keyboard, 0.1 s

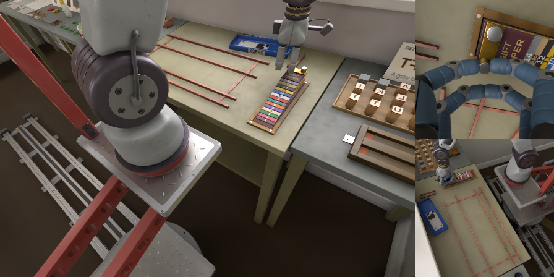R 200 388 561, 0 100 0, -37 1 -93, 9, tips 18 -12 130, 18 13 130, -18 5 129, -18 -5 129. Base. Camera 1225, -9 78 61, 99 11 0

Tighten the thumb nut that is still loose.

> x9
